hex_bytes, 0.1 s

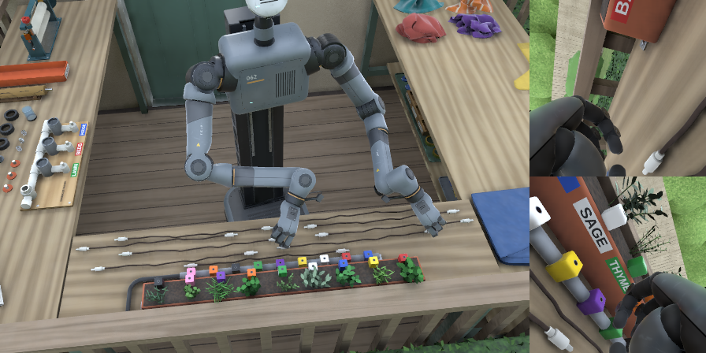R 6 1340 757, -50 86 -12, -4 -16 -99, 6, tips 17 31 107, 25 62 109, 6 44 75, -13 40 66. L 546 1364 814, 61 79 7, -25 10 96, 3, tips 18 -32 106, 25 -59 108, 6 -44 74, -13 -40 66. Base. Camera 1412, -2 80 61, 100 3 0

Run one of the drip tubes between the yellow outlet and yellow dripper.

86C7E68547FE7B6830F1D8008008008008008008008008008008008008117FD81C7C78297DBF26800800800800800800800800800800800800800800800
